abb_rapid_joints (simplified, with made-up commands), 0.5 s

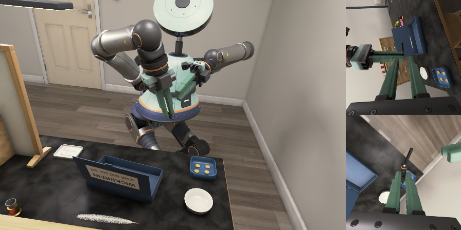R joints -27 132 35 65 142 -99 13, 450 -380 176, 8 30 -95, 11 95 31, 8. L joints 122 -4 -94 82 99 -22 115, 401 -297 201, 24 -90 -37, -8 36 -93, 19. Torso joints 56. Camera 867 -733 473, -65 58 -49, 63 77 8
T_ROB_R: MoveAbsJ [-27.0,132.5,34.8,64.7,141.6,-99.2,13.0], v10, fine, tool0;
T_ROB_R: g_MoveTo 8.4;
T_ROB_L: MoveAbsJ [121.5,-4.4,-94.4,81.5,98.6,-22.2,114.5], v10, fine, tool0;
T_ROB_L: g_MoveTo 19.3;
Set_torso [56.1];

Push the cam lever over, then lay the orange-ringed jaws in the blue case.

T_ROB_R: MoveAbsJ [-33.2,129.8,34.0,53.6,128.0,-97.1,-18.4], v300, fine, tool0;
T_ROB_R: g_MoveTo 0.0;
T_ROB_L: MoveAbsJ [123.6,4.7,-93.8,91.9,97.9,-22.6,116.8], v100, fine, tool0;
T_ROB_L: g_MoveTo 80.0;
